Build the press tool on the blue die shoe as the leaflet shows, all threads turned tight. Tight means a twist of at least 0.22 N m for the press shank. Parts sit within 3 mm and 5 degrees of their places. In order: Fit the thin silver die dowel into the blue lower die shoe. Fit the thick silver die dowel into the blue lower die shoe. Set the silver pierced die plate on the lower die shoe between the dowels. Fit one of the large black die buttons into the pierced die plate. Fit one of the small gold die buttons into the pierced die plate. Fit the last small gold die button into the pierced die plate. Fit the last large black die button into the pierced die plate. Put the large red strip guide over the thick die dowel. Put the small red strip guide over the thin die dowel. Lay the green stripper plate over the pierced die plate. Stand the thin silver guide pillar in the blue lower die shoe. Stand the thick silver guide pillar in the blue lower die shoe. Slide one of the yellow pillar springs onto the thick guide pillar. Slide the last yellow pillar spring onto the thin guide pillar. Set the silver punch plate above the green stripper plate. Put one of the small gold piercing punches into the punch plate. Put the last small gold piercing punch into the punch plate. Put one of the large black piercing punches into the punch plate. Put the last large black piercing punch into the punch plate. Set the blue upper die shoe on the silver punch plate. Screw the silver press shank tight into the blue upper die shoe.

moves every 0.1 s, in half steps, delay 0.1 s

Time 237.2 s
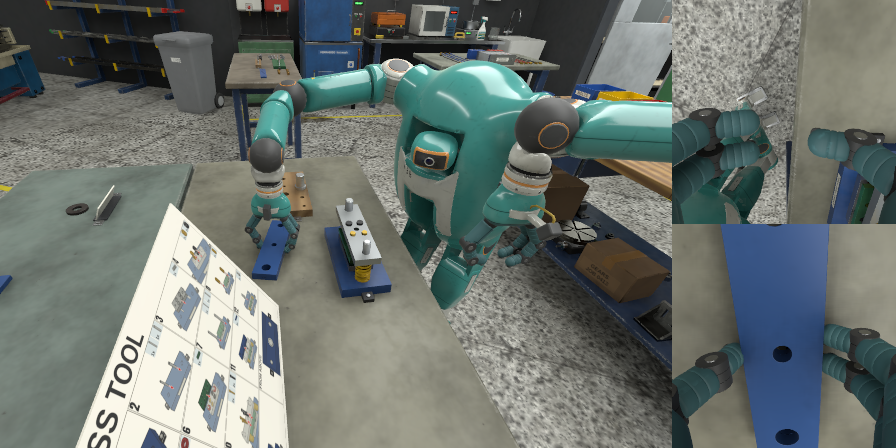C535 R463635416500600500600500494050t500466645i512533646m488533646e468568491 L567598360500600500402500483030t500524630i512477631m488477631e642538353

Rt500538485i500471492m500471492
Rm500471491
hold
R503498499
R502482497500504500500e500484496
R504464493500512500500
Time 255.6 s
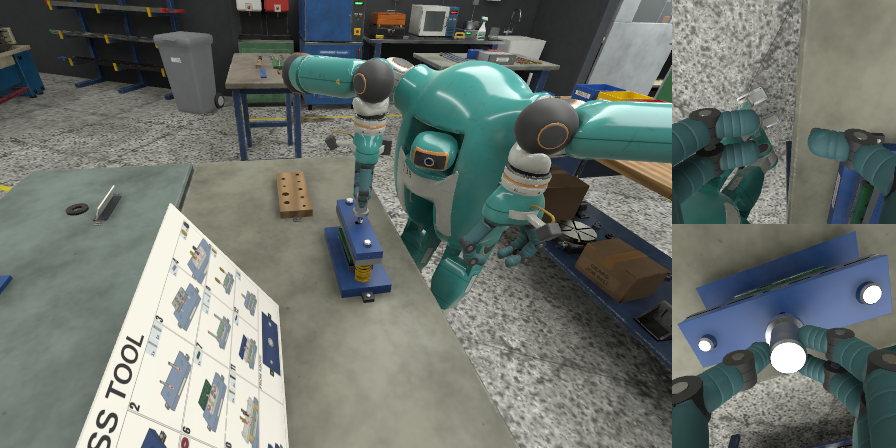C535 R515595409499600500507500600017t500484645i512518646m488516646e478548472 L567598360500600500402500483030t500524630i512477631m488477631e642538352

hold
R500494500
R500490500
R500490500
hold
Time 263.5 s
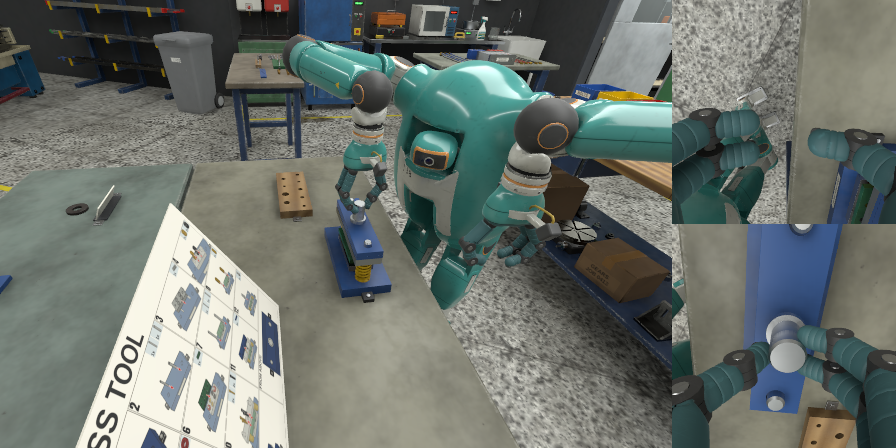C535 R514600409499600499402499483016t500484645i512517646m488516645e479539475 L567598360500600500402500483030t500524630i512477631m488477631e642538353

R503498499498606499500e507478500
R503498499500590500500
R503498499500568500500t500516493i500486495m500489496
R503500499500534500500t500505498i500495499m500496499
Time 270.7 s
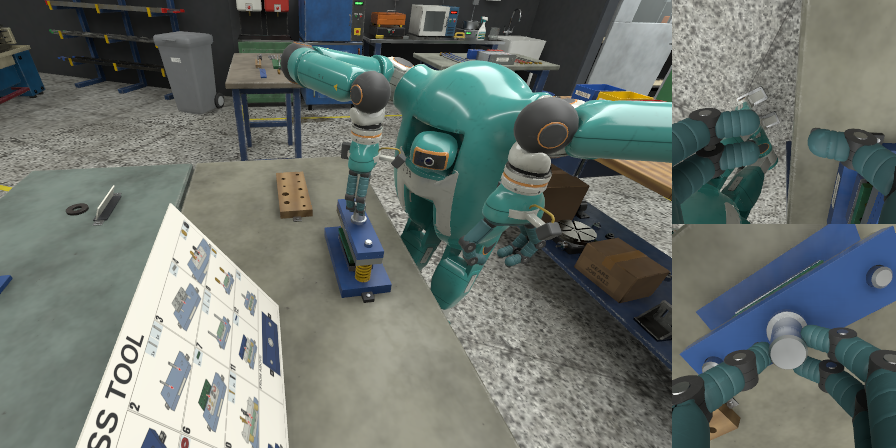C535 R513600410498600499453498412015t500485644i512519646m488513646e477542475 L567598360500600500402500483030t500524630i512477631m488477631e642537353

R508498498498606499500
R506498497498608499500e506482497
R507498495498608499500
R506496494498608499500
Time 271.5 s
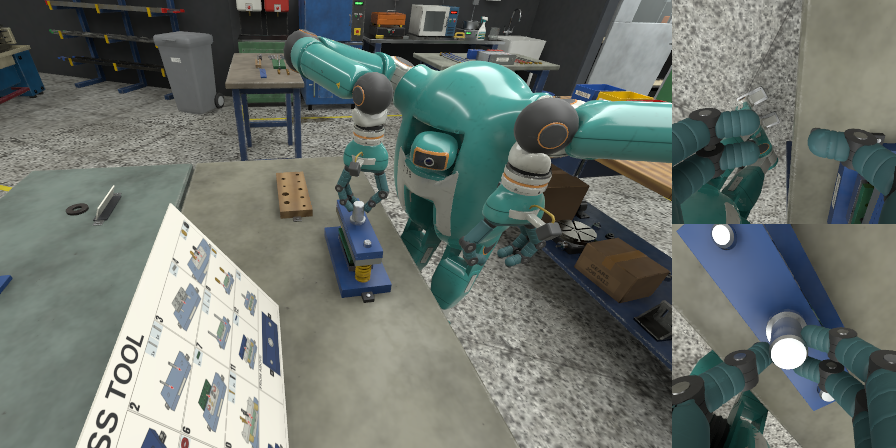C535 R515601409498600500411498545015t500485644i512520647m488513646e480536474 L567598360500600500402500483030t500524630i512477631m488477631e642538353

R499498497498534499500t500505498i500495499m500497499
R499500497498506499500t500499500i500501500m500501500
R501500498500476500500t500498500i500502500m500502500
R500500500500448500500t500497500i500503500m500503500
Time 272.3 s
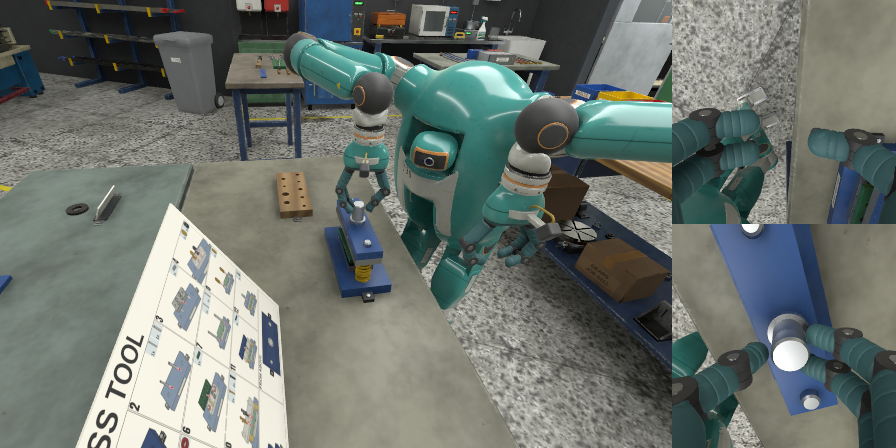C535 R515601410498600499401498486024t500480645i512523647m488519646e478539475 L567598360500600500402500483030t500524630i512477631m488477631e642538352

R499500502502394501500
R500500500500392500500i500499500
R500500500503394499500e497510501
R500500500503394499500m500498500
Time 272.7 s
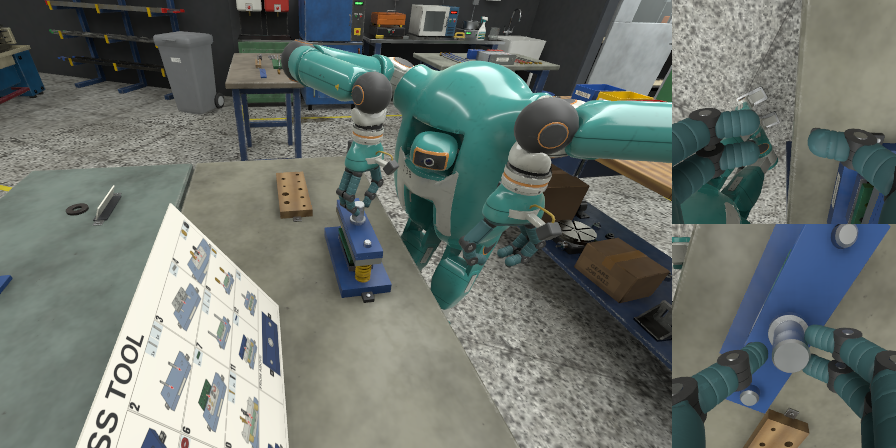C535 R514601410499600499440499420024t500480645i512522646m488520646e477542475 L567598360500600500402500483030t500524630i512477631m488477631e642538353

R500500500502392501500
R499500502502392501500
R499500502502394501500m500497499e498508499
R498500499502394501500m500496499
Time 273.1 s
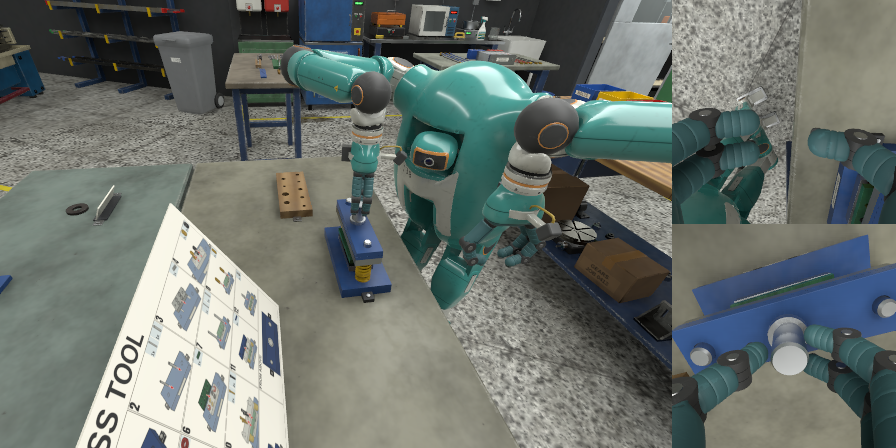C535 R514601410498600499516499401024t500480645i512522646m488520646e477545475 L567598360500600500402500483030t500524630i512477631m488477631e642538352

R498500499502394501500
R498500499503394499500m500496499
R498500499503394499500e501506498
R498498499502392501500
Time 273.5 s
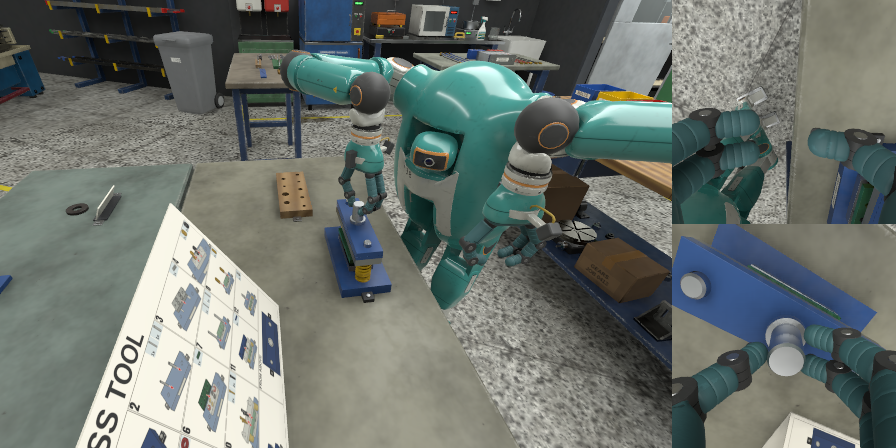C535 R513601410499600499582501443023t500480645i512522646m488518646e477548474 L567598360500600500402500483030t500524630i512477631m488477631e642538353

R498498499502394501500
R501502498502394501500
R501500498502392501500
R501500498502392501500e501504498
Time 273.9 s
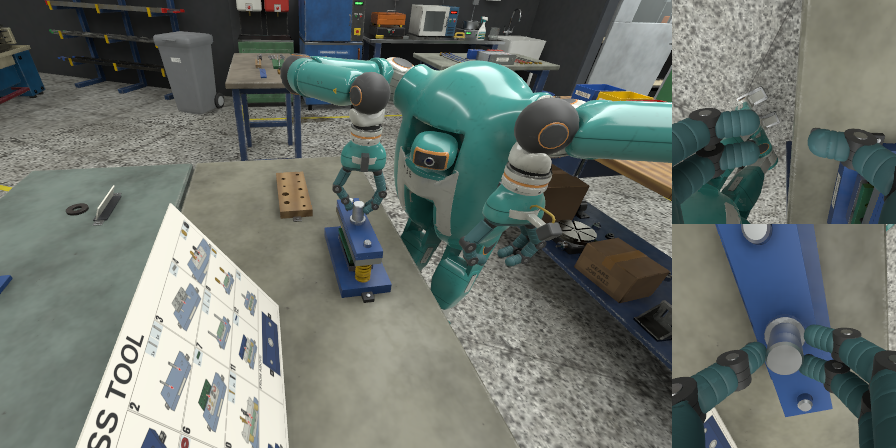C535 R513600409498600499598502519023t500479645i512522646m488517645e477550474 L567598360500600500402500483030t500524630i512477631m488477631e642538353

R501500498502394501500t500501499
R502500497502394501500m500499500
R501500498503394499500t500502499
R503500499503394499500m500501500
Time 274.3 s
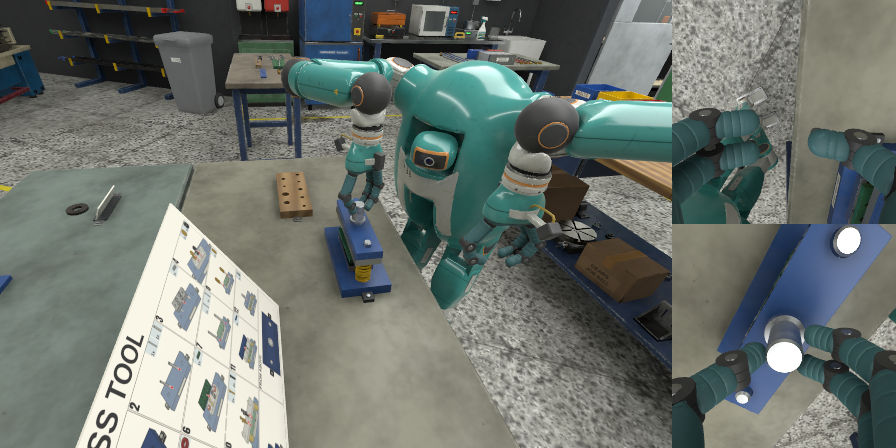C535 R514601409498600500555501584023t500480644i512522646m488516645e477551473 L567598360500600500402500483030t500524630i512477631m488477631e642538353

R503500499500392500500e500502500
R503500499500396500500
R502498501502414501500m500501500
R502500501502434501500t500501501i500496500m500499501
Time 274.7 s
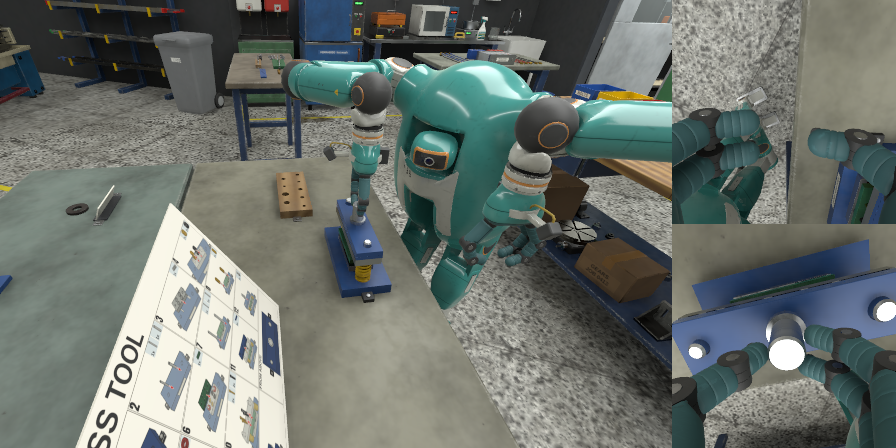C535 R514600409498600500484500599022t500481644i512522646m488517645e477552473 L567598360500600500402500483030t500524630i512477631m488477631e642538353

R502500501500462500500t500497501i500495500m500498501
R500500500500484500500
R500500500t500499501i500499500m500501501
Rt500509498i500494498m500495498
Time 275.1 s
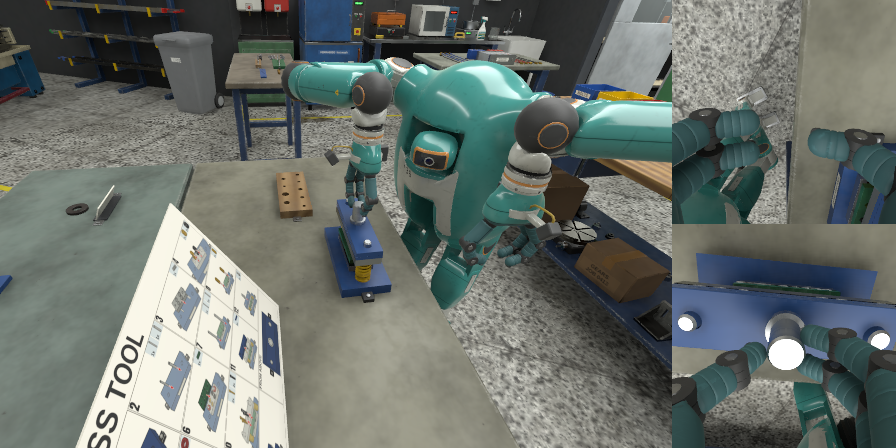C535 R514600409498600499466500594023t500478645i512519647m488516646e477553473 L567598360500600500402500483030t500524630i512477631m488477631e642538353

Rt500518493i500487495m500489495
Rt500522490i500482493m500484493
Rt500514494i500487495m500490496
Rt500513495m500491497
Ri500487496
hold
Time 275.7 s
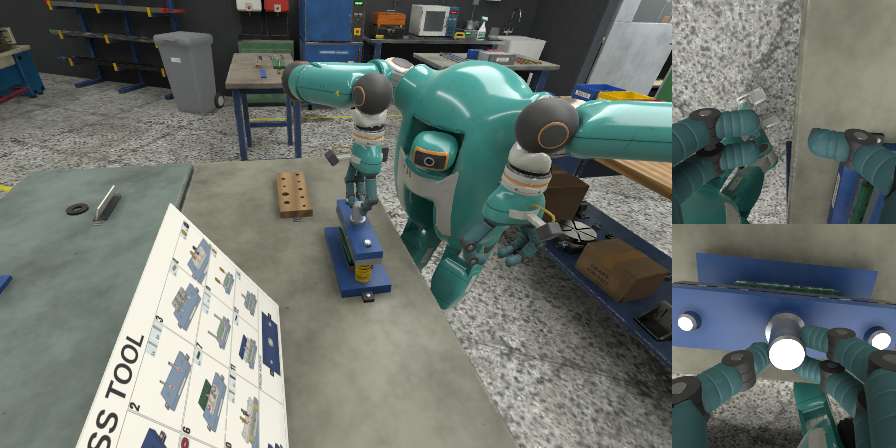C535 R514601409498600500467500594016t500483644i512518646m488513645e477553472 L567598360500600500402500483030t500524630i512477631m488477631e642538353

R500500500500504500500
R498500499500524500500
R498500499498550499500
R498500499498578499500e499492502
R497500501498598499500
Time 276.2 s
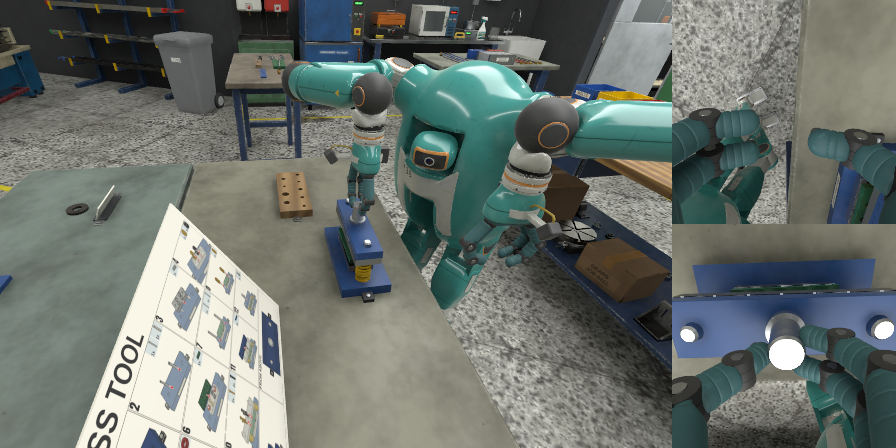C535 R514601409499600499492501600016t500483644i512518646m488513645e477552473 L567598360500600500402500483030t500524630i512477631m488477631e642538353

R497500501498606499500
R496500502500608500500
R496500502500606500500t500517493i500486495m500491497e499488502
R497500505499606502500t500519492i500484494m500489496
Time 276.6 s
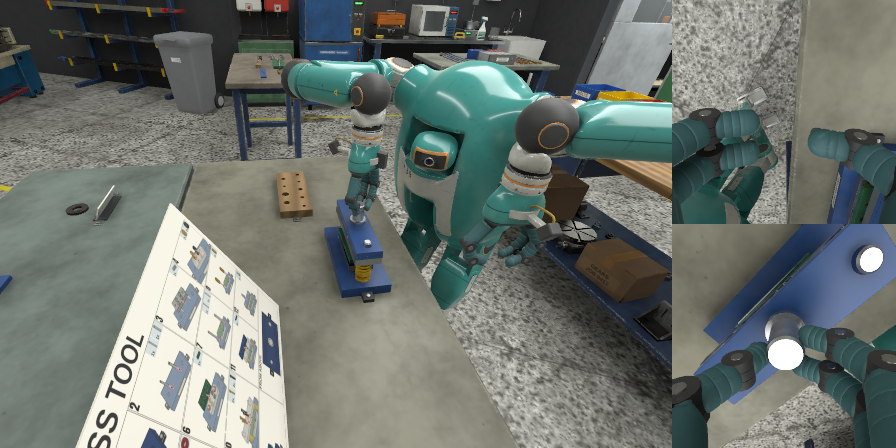C535 R514601408499600499565501576016t500483645i512518646m488513645e477551473 L567598360500600500402500483030t500524630i512477631m488477631e642538352

R497498505497608501500t500521490i500482493m500488495
R498498508498608499500i500483493
R499500509498608499500e499488506
R499500509500608500500e500484504
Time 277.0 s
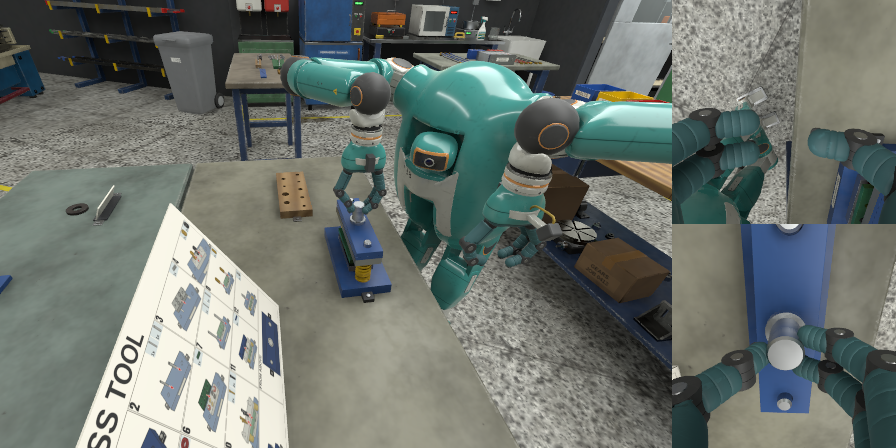C535 R513601408499600499600501506015t500483644i512517646m488513645e477549474 L567598360500600500402500483030t500524630i512477631m488477631e642538353

R501498510500608500500e500488504
R503498511498608499500e500492504
R504498509498608499500e500488504
R504500509498608499500e501488503
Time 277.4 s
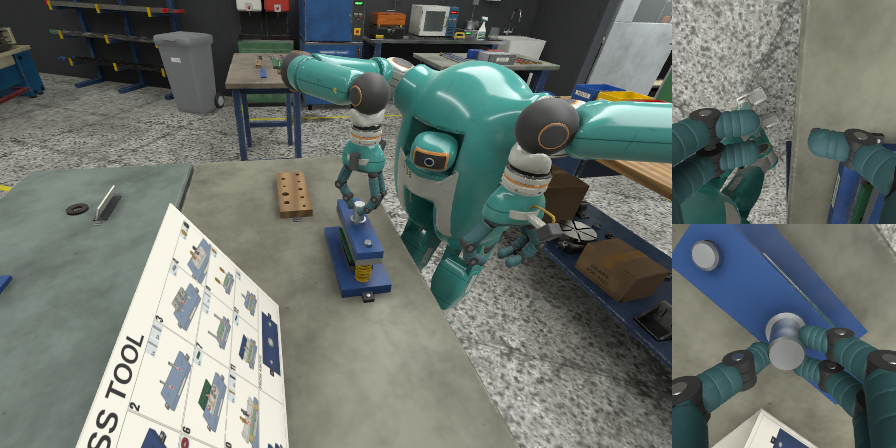C535 R513601409498600499573500432015t500484644i512518646m488513645e477547474 L567598360500600500402500483030t500524630i512477631m488477631e642538353

R505498507498608499500e501488503
R506498506500606500500e502488501
R505498503499606497500e503488499
R505498503498608499500t500519491i500481492m500487495
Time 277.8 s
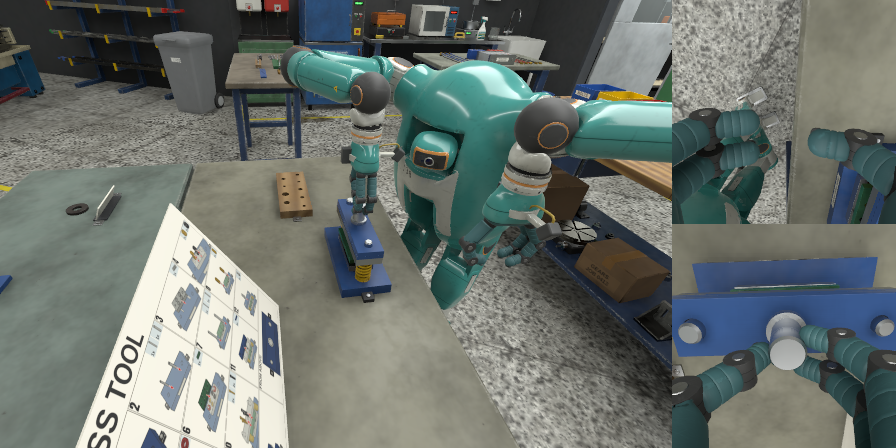C535 R513601410498600499502499400015t500484644i512518646m488513645e477544475 L567598360500600500402500483030t500524630i512477631m488477631e642538352

R506498501498608499500
R507498500498608499500
R507498500498608499500e505482499
R508498498498606499500
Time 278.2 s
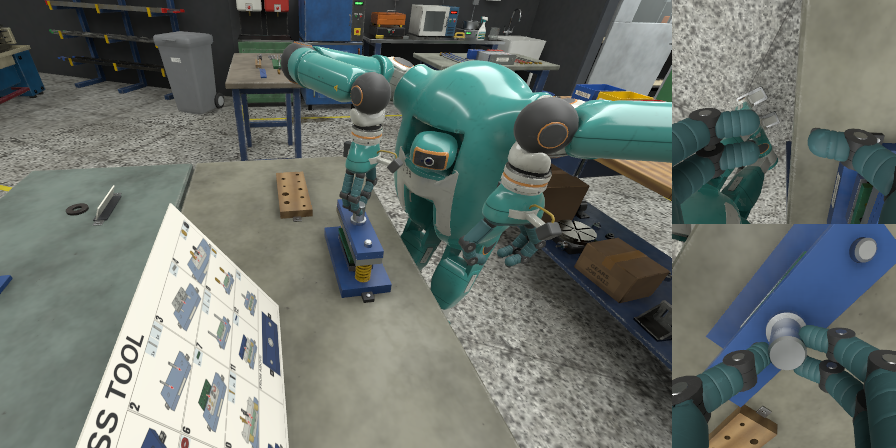C535 R514601410498600499428498430015t500484644i512518646m488513645e478542475 L567598360500600500402500483030t500524630i512477631m488477631e642538353

R506498497498606499500
R505498496498606499500
R505498496498608499500e508478498
R505498496498604499500
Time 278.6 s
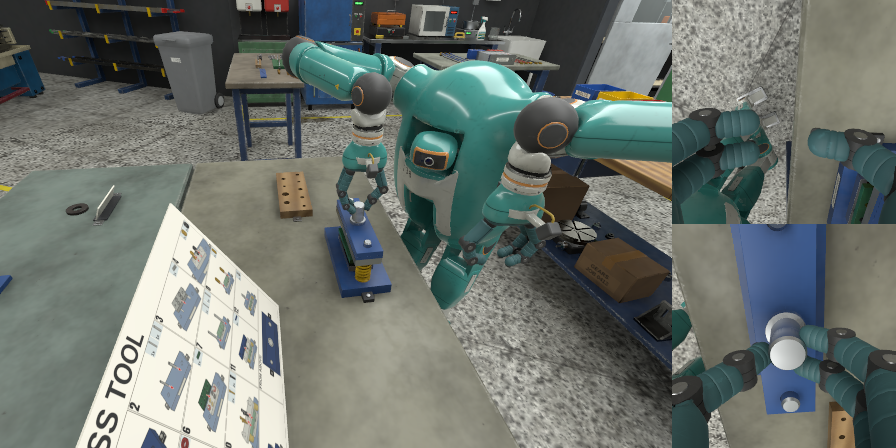C535 R514601410498600500400498503015t500484644i512518646m488513645e479538475 L567598360500600500402500483030t500524630i512477631m488477631e642538353

R503498495497588501500
R502498497497564501500t500515494i500485495m500490497
R501498498498534499500t500505498i500495498m500497499
R501500498500504500500t500499500i500501500m500501500
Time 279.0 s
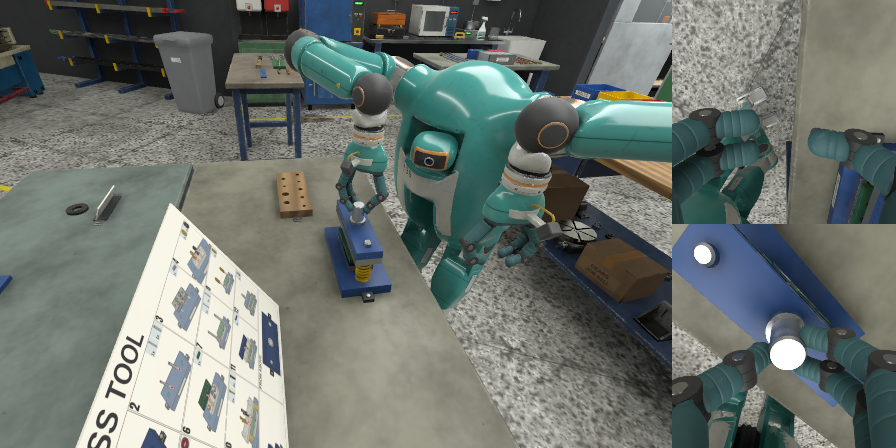C535 R515601409498600499418499557015t500484644i512519646m488514646e479536475 L567598360500600500402500483030t500524630i512477631m488477631e642538353

R501500498500474500500t500498500i500502500m500502500
R502500501500448500500t500497500i500503500m500503500
R500502500502422501500
R500502500502404501500e498510499
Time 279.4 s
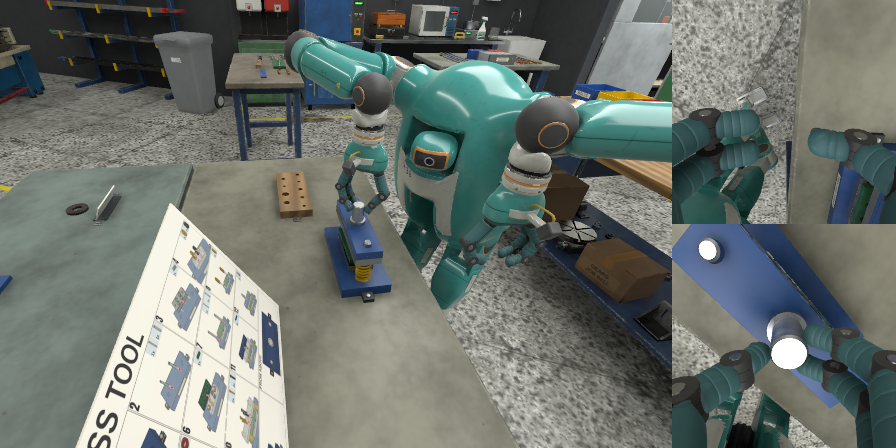C535 R515601409498600499406499535022t500481644i512522647m488517646e479538474 L567598360500600500402500483030t500524630i512477631m488477631e642538353

R502500501503394499500
R501498503502394501500i500499500
R499500502502394501500m500499499
R499500502503392499500
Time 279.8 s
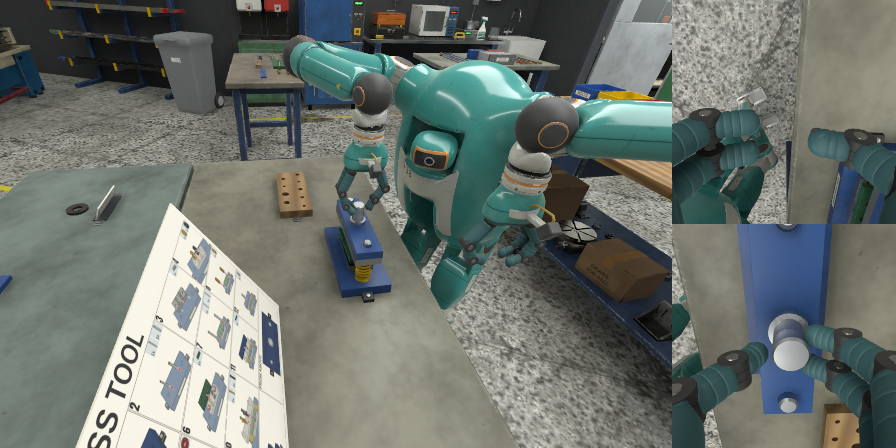C535 R514601410498600499409498459024t500480644i512523647m488519646e478541475 L567598360500600500402500483030t500524630i512477631m488477631e642538353

R500500500503392499500i500498500m500498499e496510500
R500500500503394499500
R500500500502394501500
R500500500500392500500m500497499
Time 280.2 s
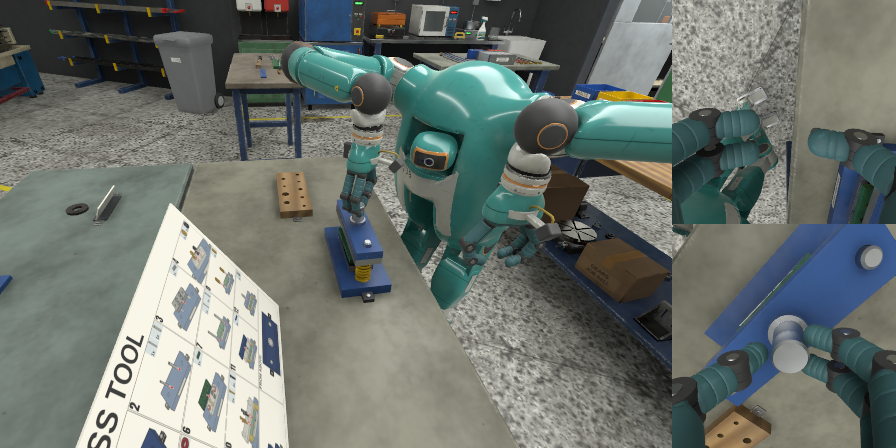C535 R514601410498600500466499406023t500480644i512521647m488519646e477544475 L567598360500600500402500483030t500524630i512477631m488477631e642538352

R500500500503392499500e499510502
R500500500503394499500
R500500500502394501500m500496499
R499502502502394501500
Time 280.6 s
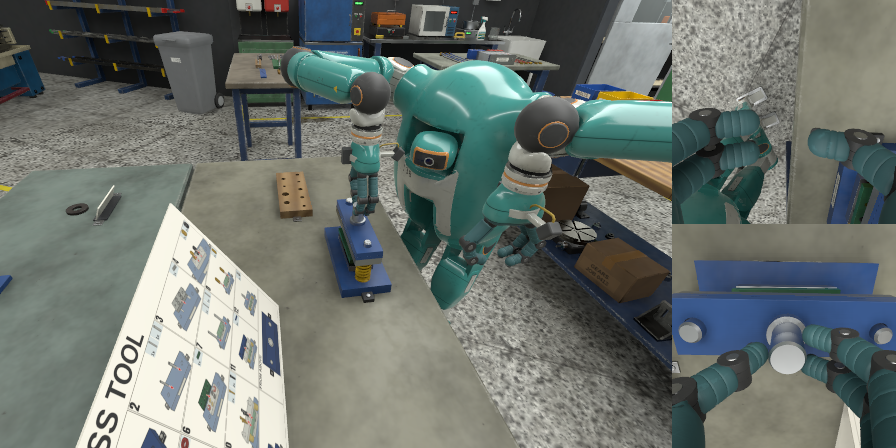C535 R514601410499600499544500410023t500480644i512521647m488519645e477547475 L567598360500600500402500483030t500524630i512477631m488477631e642538353

R498500499502392501500e498506499
R498500499502392501500
R498500499502392501500
R500500500502394501500
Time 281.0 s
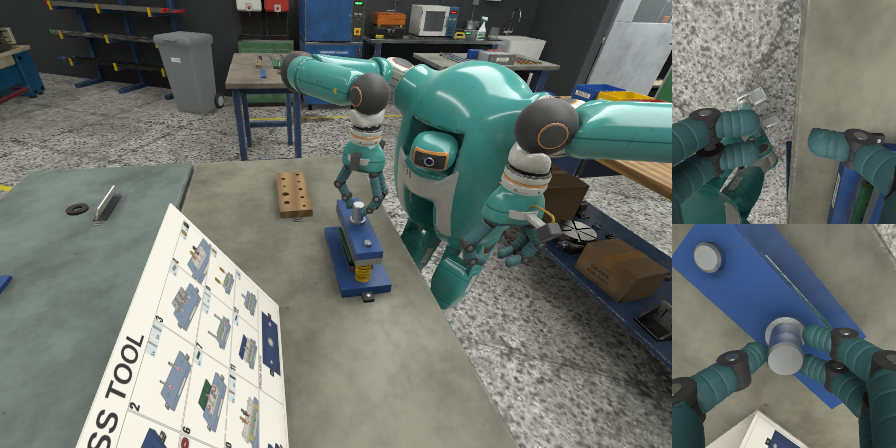C535 R513601409499600499595501470023t500480644i512521647m488517645e477549474 L567598360500600500402500483030t500524630i512477631m488477631e642538353

R501500498502394501500
R501500498502394501500e502502497
R502500497502392501500
R501498498502392501500t500502499
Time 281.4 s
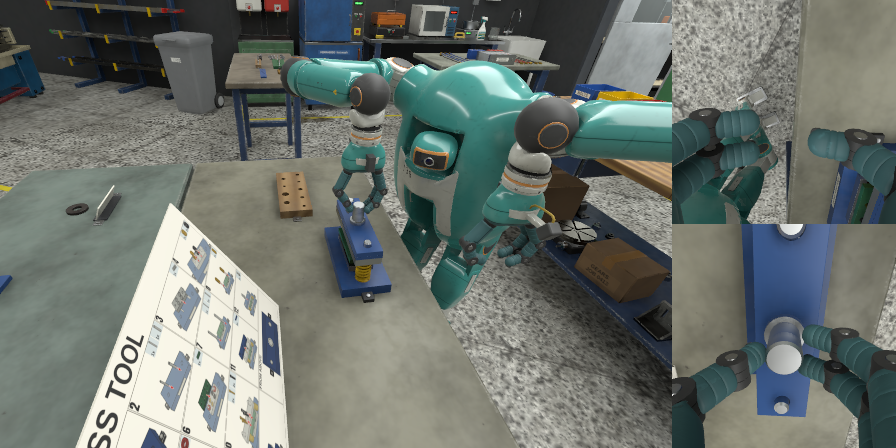C535 R513601409498600499588502547023t500479645i512521647m488516645e477550473 L567598360500600500402500483030t500524630i512477631m488477631e642538353

R501500498502394501500m500499500
R503500499502394501500
R503500499502394501500
R503500499502396501500m500500501e501500498
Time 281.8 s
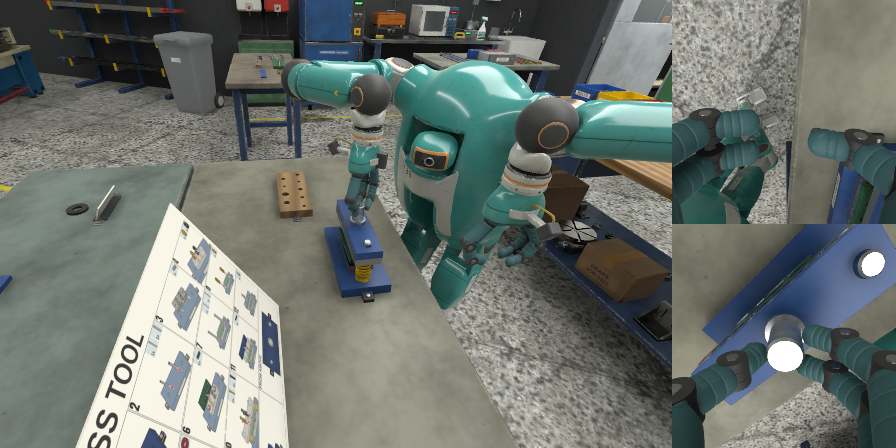C535 R514601409498600499528501596021t500480644i512521647m488516645e477553473 L567598360500600500402500483030t500524630i512477631m488477631e642538353

R502500501502412501500m500501501
R502500501502436501500t500501501i500496500m500503501
R500500500500462500500t500501502i500495500
R500500500500484500500i500495500
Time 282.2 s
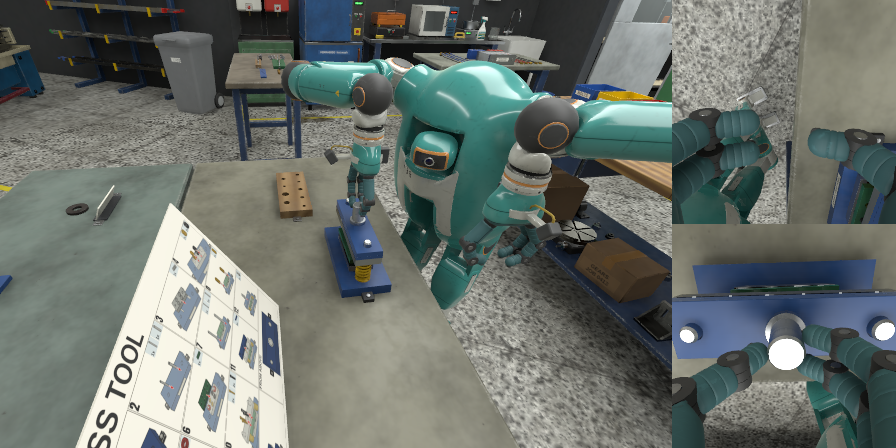C535 R514601409498600499471500596021t500481644i512520647m488517646e477553473 L567598360500600500402500483030t500524630i512477631m488477631e642538353

Rt500503501i500500499
Rt500504498i500496498m500497499
Rt500511495i500490496m500491497
Rt500517492i500483494m500486495
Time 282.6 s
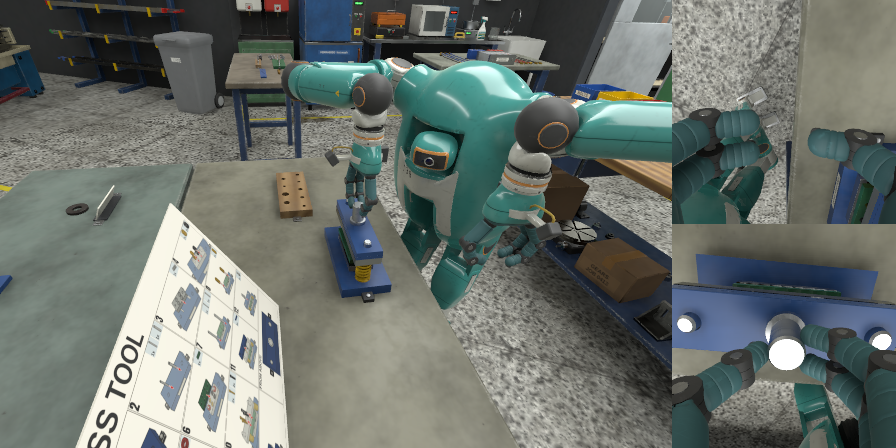C535 R514601409498600499467500594019t500482645i512519647m488517646e477553472 L567598360500600500402500483030t500524630i512477631m488477631e642538353

Rt500515493m500489496
Rt500514494i500485495m500491497
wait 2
R500498500498524499500
R498498499498552499500
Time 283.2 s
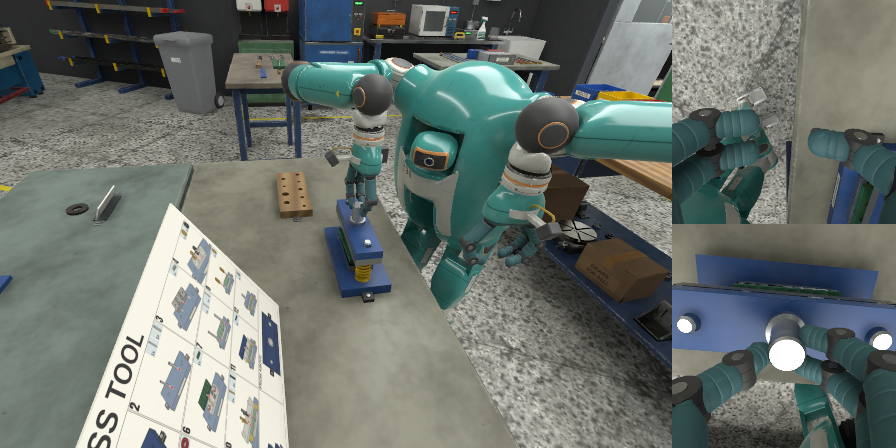C535 R514601409498600499469500595016t500483645i512518646m488514645e477553473 L567598360500600500402500483030t500524630i512477631m488477631e642538353

R498498499498578499500
R498498499498596499500e502490501
R497498501498606499500
R496498502498608499500
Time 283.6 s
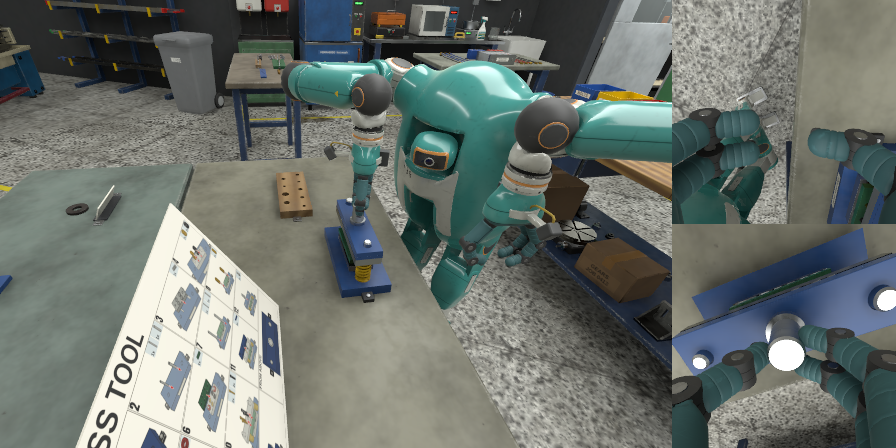C535 R514601408498600499530501595016t500483645i512518646m488514645e477552473 L567598360500600500402500483030t500524630i512477631m488477631e642538353

R496498502498608499500t500516493e498490503
R498498503500608500500t500519492i500485495m500490497
R499498506500608500500t500521490i500483494m500488496
R499498506498606499500t500522489i500482493m500488495
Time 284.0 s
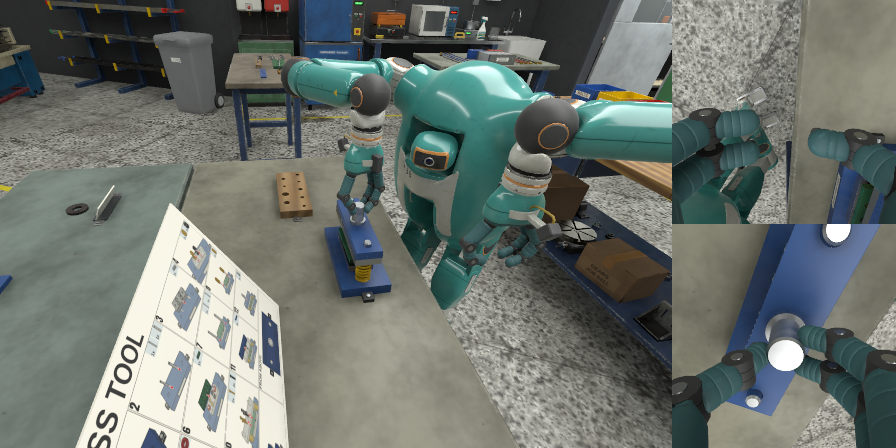C535 R514601408498600499590502544016t500483645i512517646m488513645e477550473 L567598360500600500402500483030t500524630i512477631m488477631e642538353

R499498509498608499500e497488505
R499498509500608500500e499484506
R502498508500608500500e500486504
R502498508498606499500
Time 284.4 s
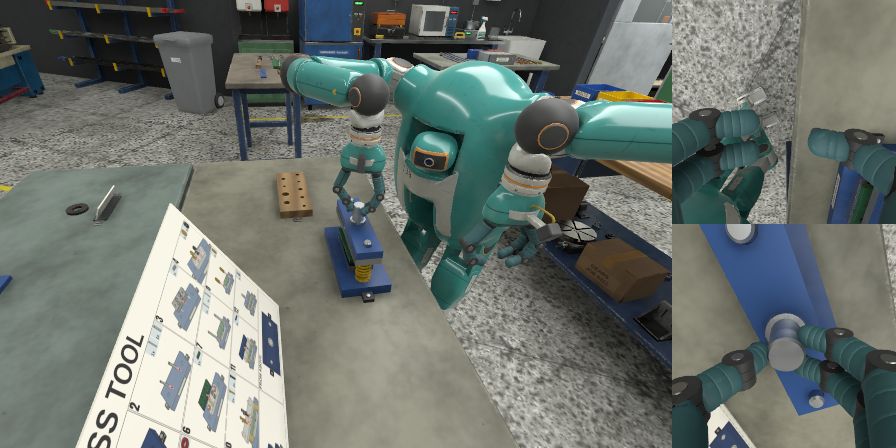C535 R513601409499600499594501466016t500483645i512517646m488514645e477548474 L567598360500600500402500483030t500524630i512477631m488477631e642538353

R502498508498606499500
R505498507500608500500
R505498507500608500500e502484501
R506498506500606500500e503482502
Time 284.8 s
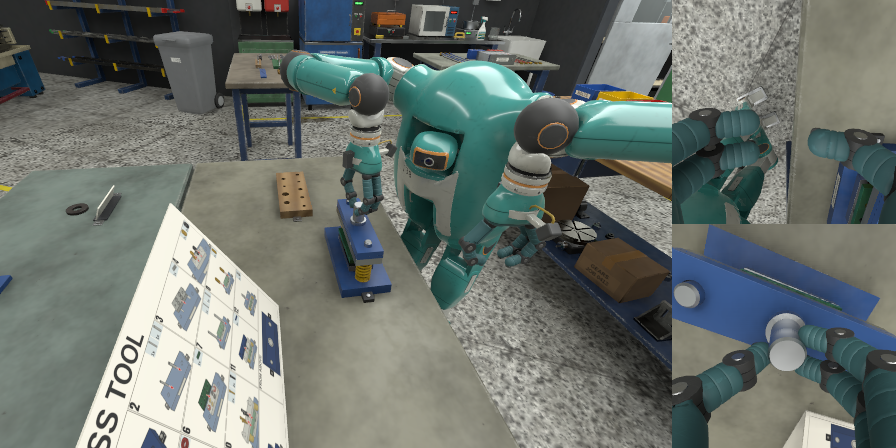C535 R513601409499600499541500409015t500484644i512518646m488514645e477546475 L567598360500600500402500483030t500524630i512477631m488477631e642538352

R504498505498608499500e503484502
R507498504498606499500
R506498501498606499500
R506498501500606500500
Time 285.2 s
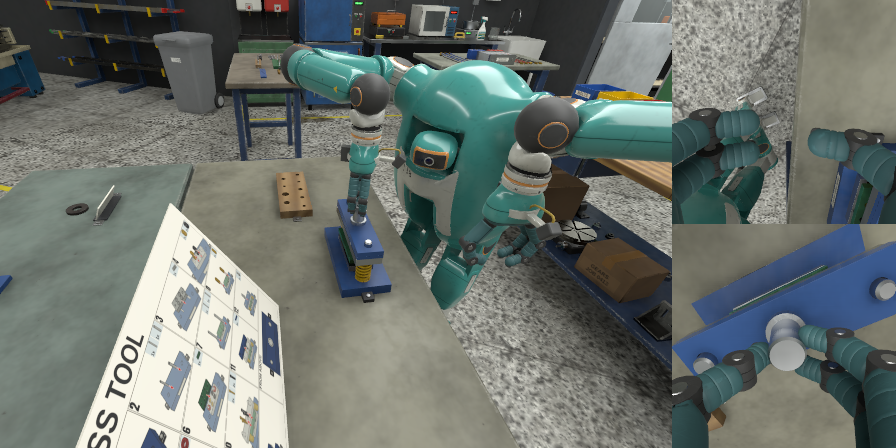C535 R514601410499600499463498407015t500484644i512518646m488514645e477544475 L567598360500600500402500483030t500524630i512477631m488477631e642538353

R507498500500608500500e505482499
R507498500498608499500
R505498499498606499500
R505496496498606499500
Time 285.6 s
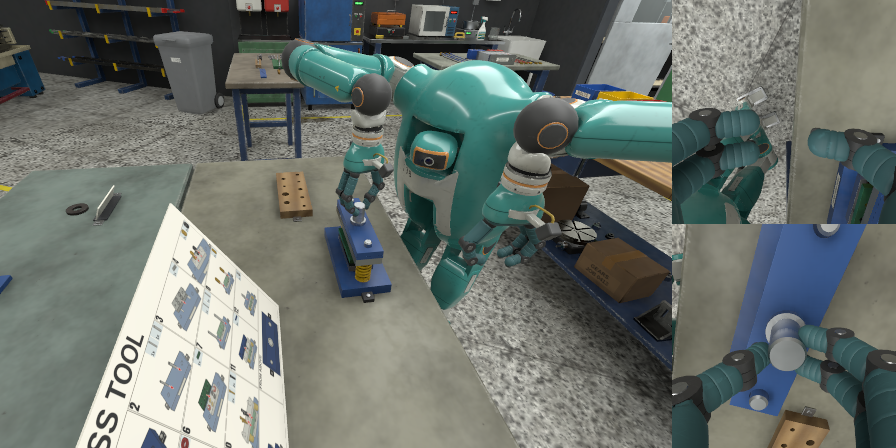C535 R514601410498600499411498454015t500484644i512518646m488514645e478541475 L567598360500600500402500483030t500524630i512477631m488477631e642538353

R505496496498606499500e506480497
R505496496498604499500
R504496498498588499500t500520491m500486495
R502496497497566501500t500515493i500485495m500490496
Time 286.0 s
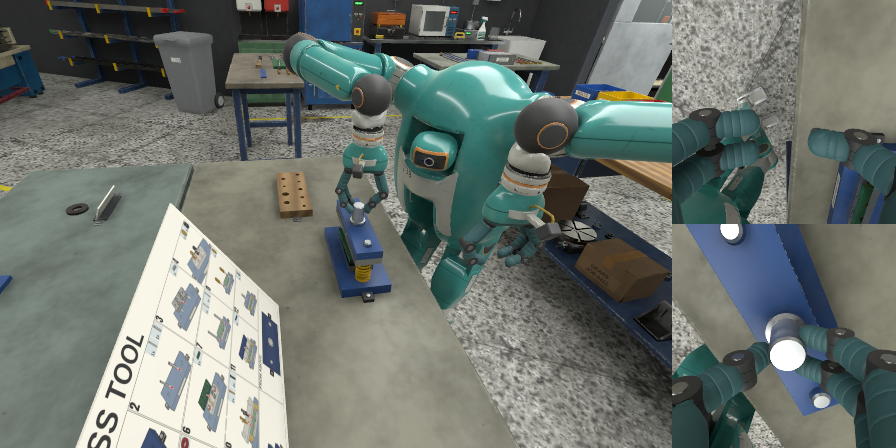C535 R514601409498600500408499538015t500484644i512518647m488514645e479538474 L567598360500600500402500483030t500524630i512477631m488477631e642538353

R501498498500534500500t500505498i500495499m500496499
R503500499500504500500t500499500i500501500m500501500
R503500499500474500500t500498500i500502500m500502500
R502500501500448500500t500497500i500503500m500503500
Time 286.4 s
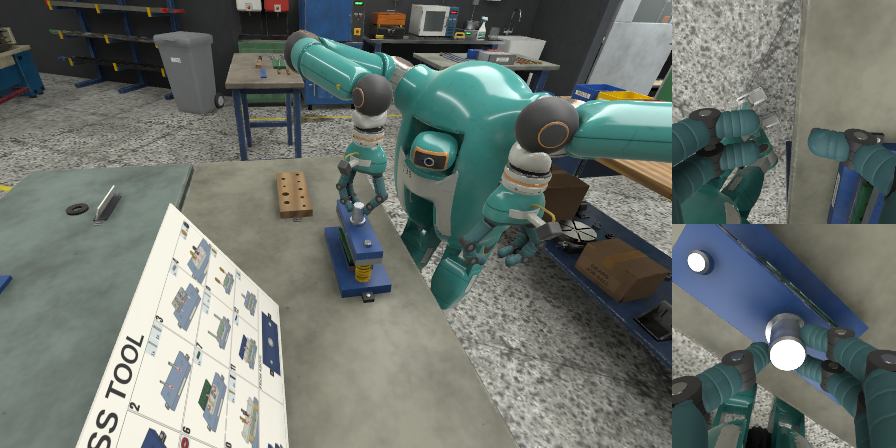C535 R515601409498600499416499554019t500482645i512520647m488516646e479537474 L567598360500600500402500483030t500524630i512477631m488477631e642538353

R502502501500422500500e497508501
R500500500503404499500i500500499
R499500502503396499500
R499502502502394501500m500500499
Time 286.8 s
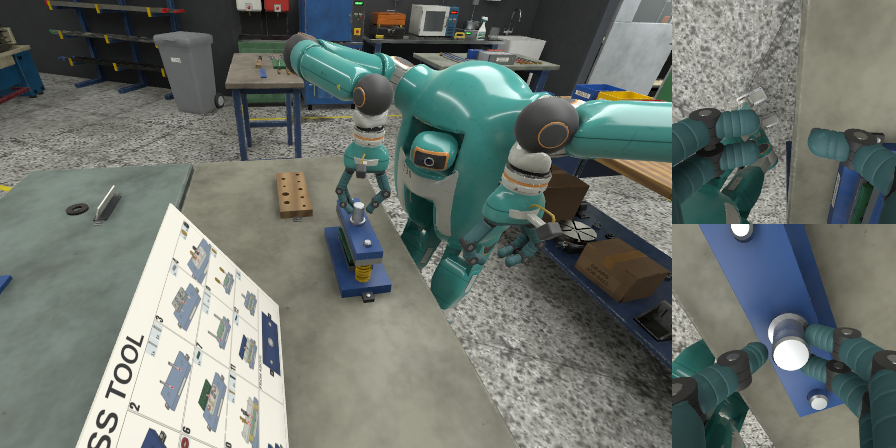C535 R515601410499600500400499496024t500480645i512523647m488519646e478540474 L567598360500600500402500483030t500524630i512477631m488477631e642538353

R499500502502392501500e496510502
R499500502502394501500
R499498502502394501500
R499500502503392499500m500498500
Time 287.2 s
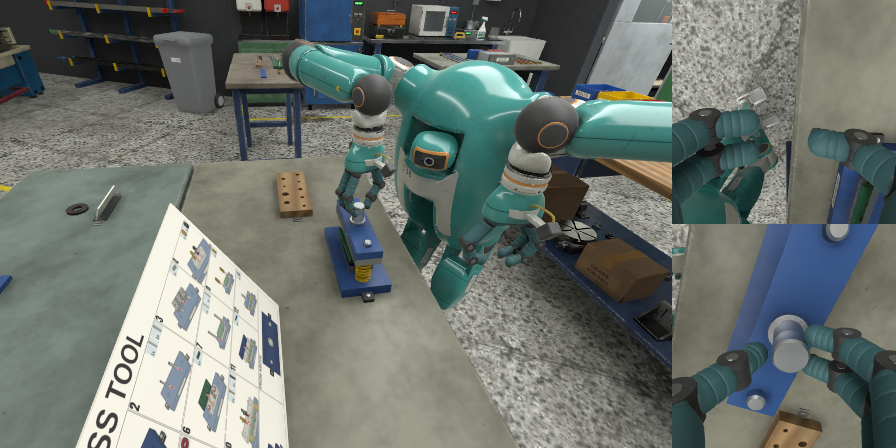C535 R514601410498600499433498426024t500480645i512522646m488520645e477543475 L567598360500600500402500483030t500524630i512477631m488477631e642538353

R500500500503394499500
R500500500502392501500e498508499
R500500500502392501500m500497499
R498500499503394499500
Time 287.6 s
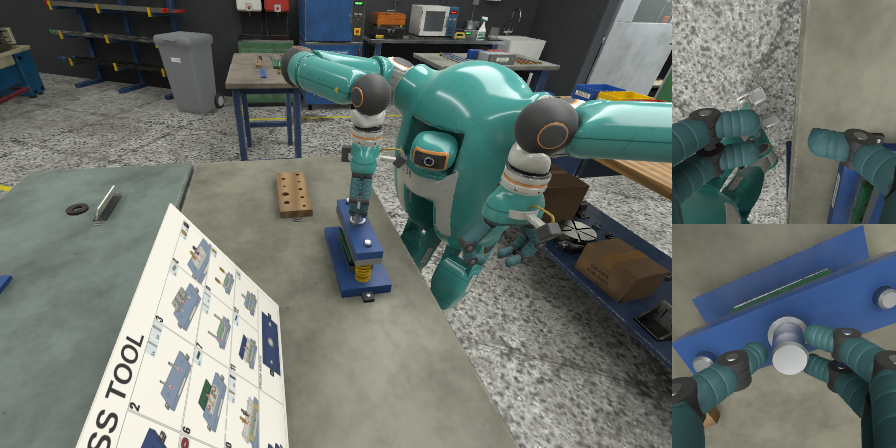C535 R514601410498600499507499400024t500480645i512522646m488520646e477546475 L567598360500600500402500483030t500524630i512477631m488477631e642538352

R498500499503394499500m500496499
R497500501502394501500e498506499
R498500499502394501500
R498500499502394501500
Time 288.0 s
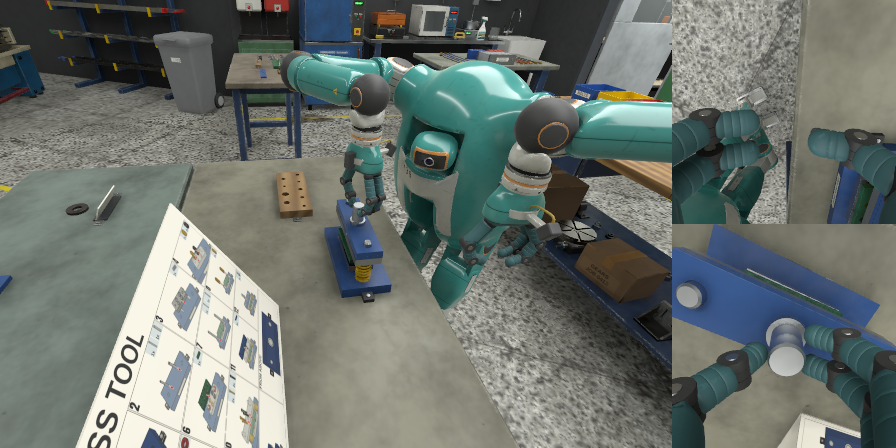C535 R513601410498600499576501435024t500480645i512522646m488518645e477548474 L567598360500600500402500483030t500524630i512477631m488477631e642538352

R499498497502392501500
R501500498502392501500e501504498
R501500498502394501500
R501500498502394501500
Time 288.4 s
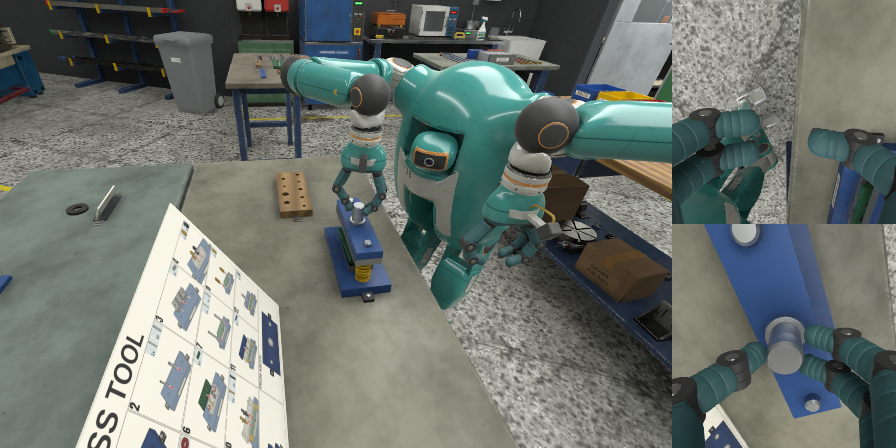C535 R513601409498600499600502510024t500479645i512522646m488517645e477550474 L567598360500600500402500483030t500524630i512477631m488477631e642538353

R501500498503394499500
R501500498503392499500t500501499m500500499
R502500497502392501500m500501500e501502498
R504500498502394501500t500502499
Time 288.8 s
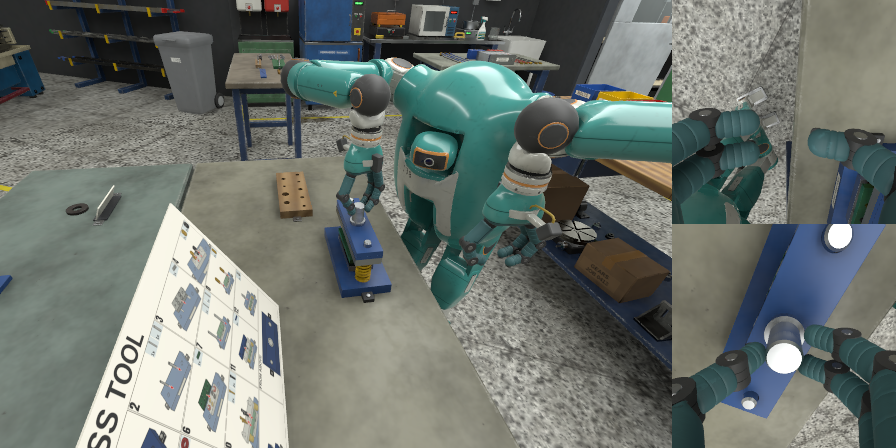C535 R514601409499600500562501578023t500479644i512522646m488517645e477552473 L567598360500600500402500483030t500524630i512477631m488477631e642538352

R503498499502394501500t500501500
R502500501500396500500
R502500501500412500500
R502500501502436501500t500501501i500496500m500499501
